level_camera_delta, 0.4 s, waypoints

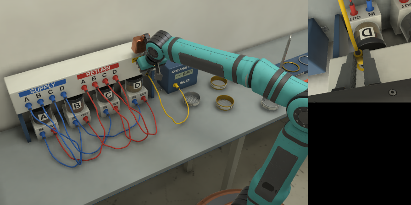R -29 847 1135, -24 86 44, -88 0 -48, 12. Camera 1056, 0 67 74, 100 -1 0

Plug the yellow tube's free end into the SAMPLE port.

R492500513500500499488
